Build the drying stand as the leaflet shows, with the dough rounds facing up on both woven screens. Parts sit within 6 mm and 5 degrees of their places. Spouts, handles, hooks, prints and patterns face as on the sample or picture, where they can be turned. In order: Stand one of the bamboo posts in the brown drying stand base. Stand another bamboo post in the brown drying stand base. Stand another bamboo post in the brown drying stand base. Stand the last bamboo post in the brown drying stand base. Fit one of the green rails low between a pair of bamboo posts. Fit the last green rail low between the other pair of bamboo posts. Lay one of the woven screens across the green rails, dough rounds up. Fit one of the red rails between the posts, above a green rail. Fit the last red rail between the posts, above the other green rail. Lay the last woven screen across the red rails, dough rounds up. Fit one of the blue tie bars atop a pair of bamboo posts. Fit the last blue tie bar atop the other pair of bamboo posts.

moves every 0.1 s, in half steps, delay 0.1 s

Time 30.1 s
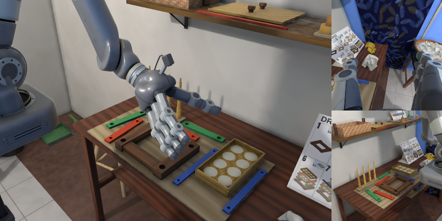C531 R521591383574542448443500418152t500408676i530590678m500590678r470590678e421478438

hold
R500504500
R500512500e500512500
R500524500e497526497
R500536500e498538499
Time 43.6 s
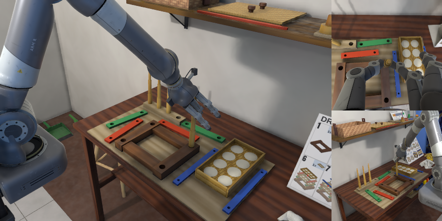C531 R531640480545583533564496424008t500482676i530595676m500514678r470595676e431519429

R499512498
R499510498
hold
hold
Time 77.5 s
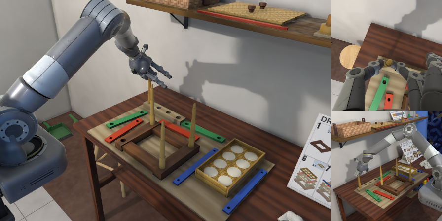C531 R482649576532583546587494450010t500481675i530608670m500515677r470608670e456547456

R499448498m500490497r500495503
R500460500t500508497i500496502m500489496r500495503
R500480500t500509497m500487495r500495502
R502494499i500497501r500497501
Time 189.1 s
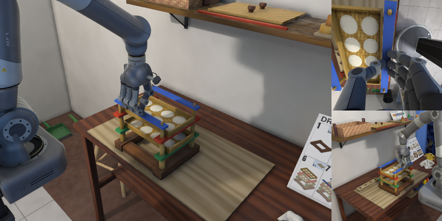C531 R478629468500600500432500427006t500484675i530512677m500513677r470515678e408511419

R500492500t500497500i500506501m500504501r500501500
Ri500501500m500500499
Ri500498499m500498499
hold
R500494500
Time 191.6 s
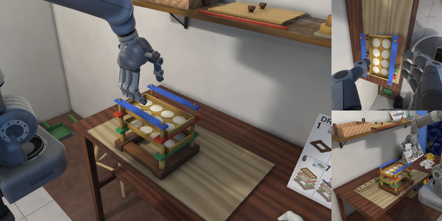C531 R488602455528594519436533430089t500443676i530555678m500555678r470555678e383511400

done
